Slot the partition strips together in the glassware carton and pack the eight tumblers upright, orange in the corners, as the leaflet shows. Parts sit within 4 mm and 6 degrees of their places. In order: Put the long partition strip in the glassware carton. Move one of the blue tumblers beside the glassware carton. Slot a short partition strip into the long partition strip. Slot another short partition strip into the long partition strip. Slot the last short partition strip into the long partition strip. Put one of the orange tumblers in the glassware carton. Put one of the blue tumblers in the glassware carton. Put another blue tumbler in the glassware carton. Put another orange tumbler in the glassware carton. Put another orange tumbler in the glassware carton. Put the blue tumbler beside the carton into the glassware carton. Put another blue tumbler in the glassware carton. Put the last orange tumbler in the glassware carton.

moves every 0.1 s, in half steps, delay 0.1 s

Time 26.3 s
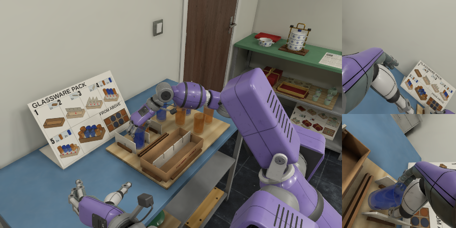C534 R469677478478594527423500436049t516513624i524578625m506577625r490540562e568646488 L462623356494533594600505505096t515512623i521394624m504394625r487393622e517673280

R500496500r500500497
R500476500
R502448500t500516498r500501497
R508420500e500456492
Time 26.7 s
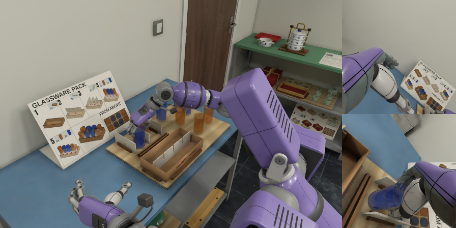C534 R469675478478594527423500436049t516512624i523577625m507576625r490540559e568645487 L462623356494533594600505505096t515512623i521394624m504394625r487393622e517673280

R514402500
R530402504i500492499r500501499
R552412506
R578450512
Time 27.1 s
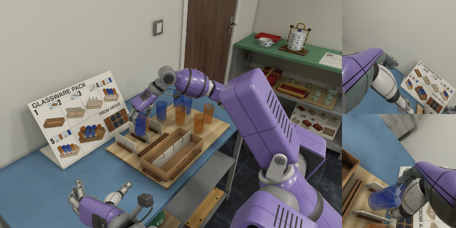C534 R474653478477594527423500436049t516512624i524577625m507576625r490542556e571634487 L462623355494533594600505505096t515512623i521394624m504394625r487393622e517673280

R596490516e590506548
R606512518e600514548
R610518518e604520542
R606520516e598526532
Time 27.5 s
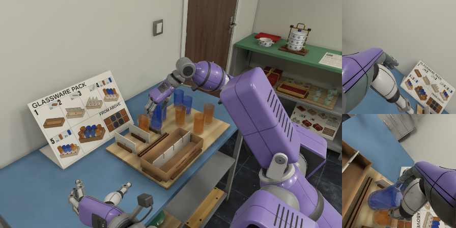C534 R495651482477593528423500436049t516512624i524577625m507576625r490542556e592636497 L462624356494533594600505505096t515512623i521394624m504394625r487393622e517673280

R606518516e602524524
R606522516e602524516
R608520516
R608520516
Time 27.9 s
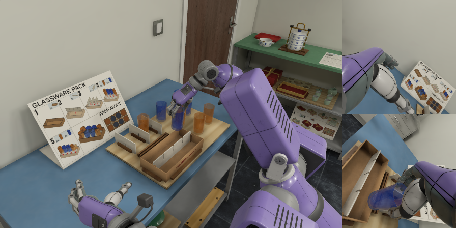C534 R518655485477593528423500436049t516512624i524577625m507576625r490542556e614642501 L462623356494533594600505505096t515512623i521394624m504394625r487393622e517673280

R604520516
R598534516
R590552514
R564570510
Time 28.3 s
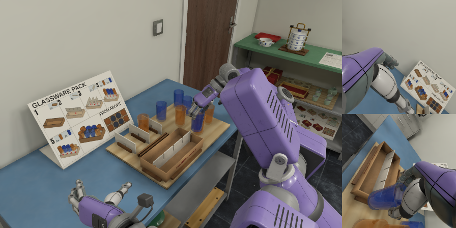C534 R540661488477593527423500436049t516512624i524577625m507576625r490542556e637648497 L462623355494533594600505505096t515512623i521394624m504394625r487393622e517673280

R536574504
R514560502
R504540500
R500518500
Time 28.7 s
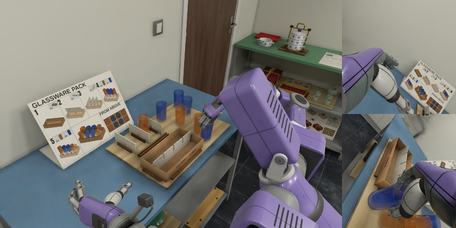C534 R547675490477594527423500436049t516512624i524577625m507576625r490542556e645651494 L462623356494533594600505505096t515512623i521394624m504394625r487393622e517673280

hold
R500498500
hold
Rt500512499i499494499m499494498r500501500
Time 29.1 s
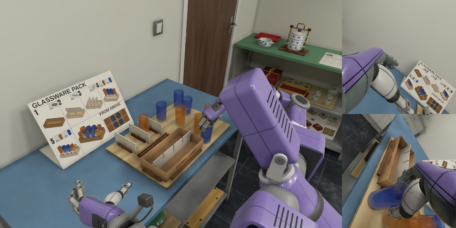C534 R547677490478594527423500436049t516512624i524577625m507576625r490542556e645651494 L462623356494533594600505505096t515512623i521394624m504394625r487393622e517673280

Rt500504500i500498500m500498500
R500498500t500499500i500501500m500501500r500499500
R500496500t500499500i500501500r500499500
R500496500t500498500i500502500m500502500
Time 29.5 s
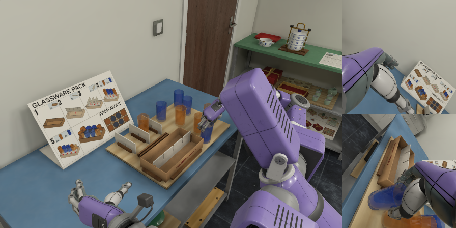C534 R547676490478594527423500436052t516511624i524578626m507577626r490542556e645651494 L462623356494533594600505505096t515512623i521394624m504394625r487393622e517673280

R500494500t500498500i500502500m500502500
R500490500t500495500i500507500m500507500r500500502
R500472500t500493500i500509500m500511500r500499505
R500458500t500496500r500499505
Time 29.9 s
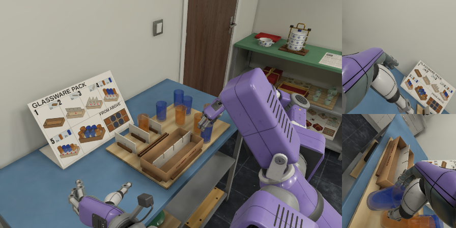C534 R547675490477594527423500436057t516508624i524581626m507580626r490542556e645651494 L462623356494533594600505505096t515512623i521394624m504394625r487393622e517673280

R500468498i499504500r500499506
R500488500r500499505
Rt499501500
R500500500r500500502
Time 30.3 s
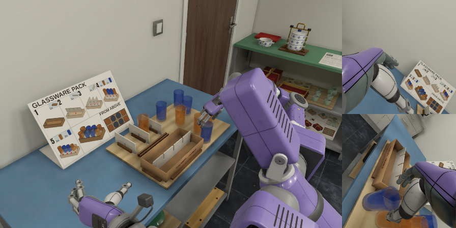C534 R547669490478594527423500436070t516504624i524589626m507589626r490540564e643650495 L462623356494533594600505505096t515512623i521394624m504394625r487393622e517673280

R498498498t500503500i500498500m500497500r500500501
R484484496500498500500t500508500i500493500m500492500r500500501
R464470494500496500500t500512500i500489500m500488500
R436470486500496500500t500512500i500489500m500488500e428482520
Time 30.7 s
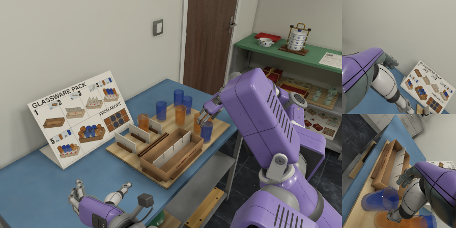C534 R546668489477594527423500436064t515507624i523586626m507586626r490540566e641650496 L462623356494533594600505505096t515512623i521394624m504394625r487393622e517673280

R412478480500494500500t500510500i500489500m500487500e410476522 Le498500502
R402488478500494500500t500510500i500488500m500488500
R398494478500494500500t500509500i500494500m500494500
R398500478500494500500t500503500i500494500m500496500
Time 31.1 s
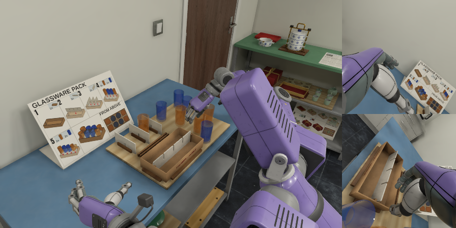C534 R526662485477594525427500432032t515522625i523570626m507569626r490540566e616644501 L462623356494533594600505505096t515512623i521394624m504394625r487393622e517673280

R398504478500494502500t500503500
R396504476500492502500t500502499i500496499m500497499e402488492
R396506476500492502500t500502500i500499500m500500499e404484484
R396506478502494502500
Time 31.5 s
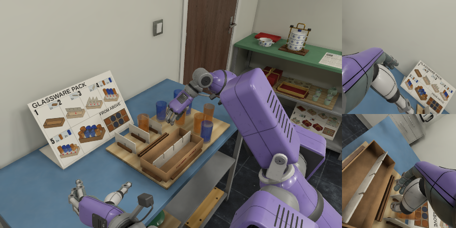C534 R503663480476594524430500428024t515527624i523565625m507566625r490540566e595642499 L462623356494533594600505505096t515512623i521394624m504394625r487393622e517673280

R396506478502494502500
R398506478500494502500
R398508478500492502500
R398512478500492502500
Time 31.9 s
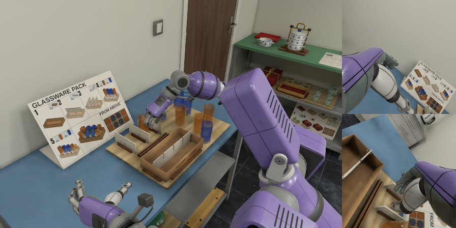C534 R484664475475594523433500425024t515527624i524566626m507567625r490540566e579641493 L462623356494533594600505505096t515512623i521394624m504394625r487393622e517673280

R402514480500494502500
R416516484
R442518488502498502500
R470512494502498502500
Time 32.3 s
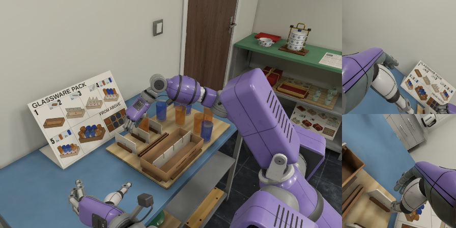C534 R463667471474594521437500422024t515527624i524566626m507567625r490540566e559641479 L462623355494533594600505505096t515512623i521394624m504394625r487393622e517673280

R490504500
hold
R500500502500500500500
hold
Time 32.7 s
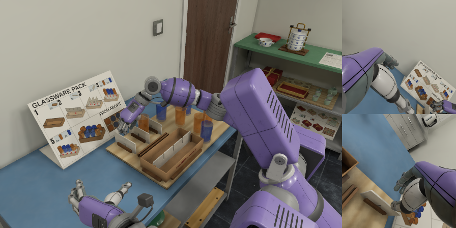C534 R459668470473594522438500422024t515527624i524566626m507567625r490540566e555641475 L462623356494533594600505505096t515512623i521394624m504394625r487393622e517673280

hold
R500528500t500503500i500496500m500498501
R502558500t500505500i500494500m500496501e514526518
R502572500t500505500i500494500m500495500
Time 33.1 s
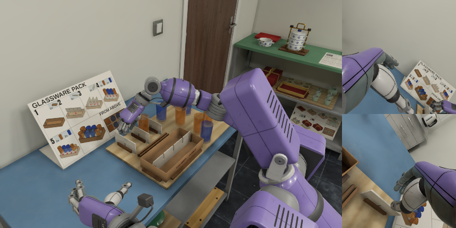C534 R459670470473594522438500422023t515527624i524565626m507566625r490540566e555643476 L462623355494533594600505505096t515512623i521394624m504394625r487393622e517673280

R500568500t500505500i500493500m500494500
R500554500t500505500i500493500m500494500
R500532502t500505500i500493500m500494500
R500516500t500505500i500493500m500494500
